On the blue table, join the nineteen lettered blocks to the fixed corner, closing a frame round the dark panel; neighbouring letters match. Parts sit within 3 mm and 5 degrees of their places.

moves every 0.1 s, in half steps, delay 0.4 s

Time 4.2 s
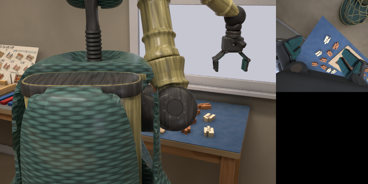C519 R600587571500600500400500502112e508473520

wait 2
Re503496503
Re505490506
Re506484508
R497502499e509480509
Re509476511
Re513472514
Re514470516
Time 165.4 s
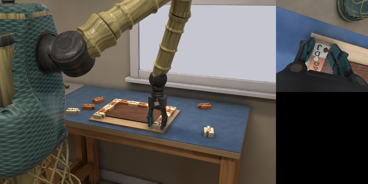C519 R523660594500600499408500540055e546490557

R451468537500474500500e478482519
R432478553500464500500e472490541
R417488564500456500500e463500565
R408494570500452500500e457504576
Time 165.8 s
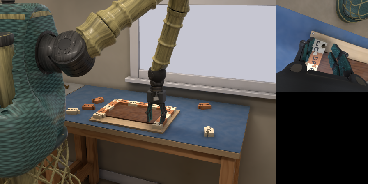C519 R520652596500600500406500534055e542484555

R405496571500450500500e457510576
R405498571500450500500e457512574
R407500570501450502500e457516570
R407500570501450502500e455518566
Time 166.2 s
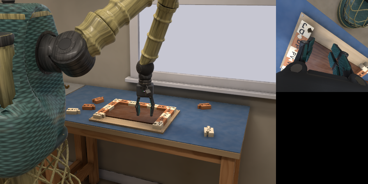C519 R503649609500600499400500503055e534483568

R407498570501450502500e458520563
R407498572503452501500e459524560
R407500572503452501500e458526558
R407500570501450502500e457530556
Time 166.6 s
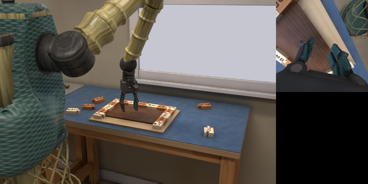C519 R482649624501600499406500466055e524486584

R406498573501450502500e459532556
R406498573503450501500e458534554
R407500572503450501500e458538552
R410502569500452500500e457540550
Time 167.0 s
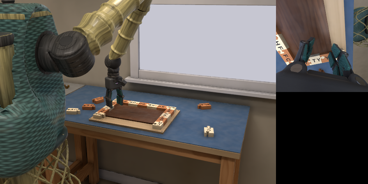C519 R462649639501600499425500434055e514491597

R412506568500454500500e455546551
R420514562501458502500
R433524552503464501500
R451530537503474501500
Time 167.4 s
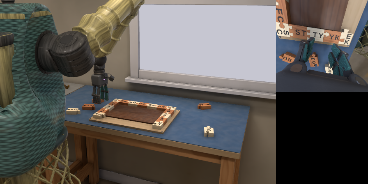C519 R441649655501600499455499411055e504499609

R469534523503484501500
R486530513503490501500e490530516
R495520504
R500510500500500500500
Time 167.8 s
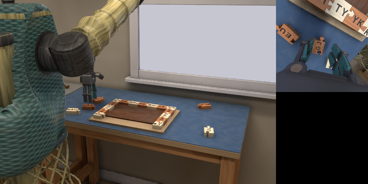C519 R426654666501600499481499402055e495509618

hold
hold
hold
R500506500
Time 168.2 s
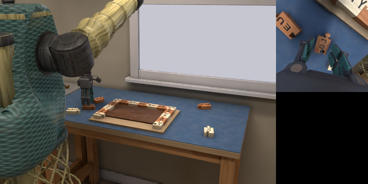C519 R424659668500600499485499401055e493513621

R500514500
R500522500
R500524500
R500516500
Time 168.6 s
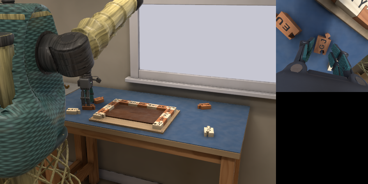C519 R424659668501600499485499401055e493514621

R500508500500500500460
R500502500500500500460
R500502500500500500460
R500500500500500500460
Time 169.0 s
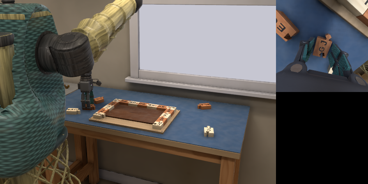C519 R424664668500600499485499401055e492516623

R500498500500500500490
R500484500500500500490
R501466497500500500490e510480489
R509452491500502500500e520468480
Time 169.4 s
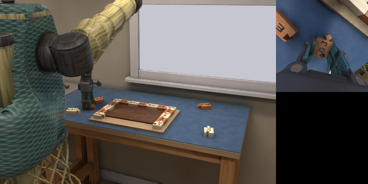C519 R424664668500600499485499401043e492517623

R520446482e529460472
R540454467500504500500e543458463
R561466451500506500500e552460455
R580480438498506501500e562464448
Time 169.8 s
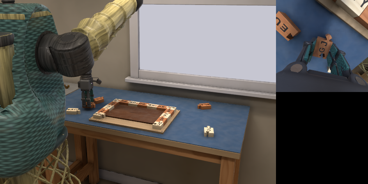C519 R425658667501600499484499401043e494512620

R589490429498506501500e567468444
R593496428500508500500e566474442
R593500428499508498500e565478440
R590500427497508499500e564480438
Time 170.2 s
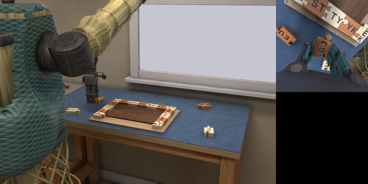C519 R438650657500600500481500402043e505503611

R593500428499508498500e565482434
R593500428499506498500
R593500428500506500500
R592500426500508500500e565490416
